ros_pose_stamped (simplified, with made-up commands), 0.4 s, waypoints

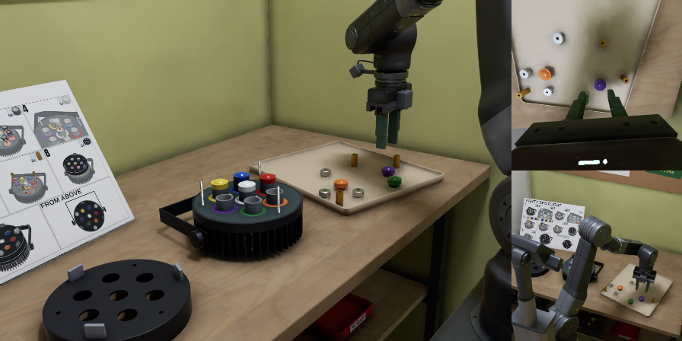R 446 -282 94, 0 1 -100, 0 -100 -1, 40. Base. Camera -49 677 414, 64 -69 -34, -74 -67 -4
pose: {position: {x: 0.4458, y: -0.2821, z: 0.0936}, orientation: {x: -1.000, y: 0.002, z: -0.002, w: 0.003}}
gripper: {position: 0.0402}
base: {forward: 0.0000, left: 0.0000, turn_left: 0.000}

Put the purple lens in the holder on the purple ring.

pose: {position: {x: 0.4441, y: -0.2921, z: 0.0711}, orientation: {x: -1.000, y: -0.001, z: -0.002, w: -0.001}}
base: {forward: 0.0000, left: 0.0002, turn_left: 0.000}
